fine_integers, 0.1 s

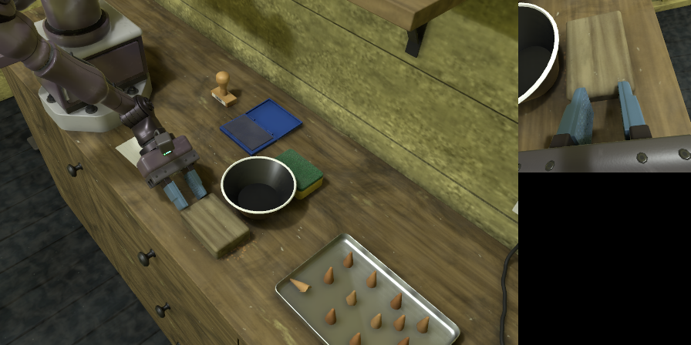R 404 -25 832, 82 0 -57, 0 -100 0, 30. Camera 892 -290 1493, -51 45 -74, 65 76 1
40364,-2510,83244,-27844,71,-14528,3008

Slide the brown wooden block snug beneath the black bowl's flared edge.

40108,-2434,84209,-27844,62,-14508,3000
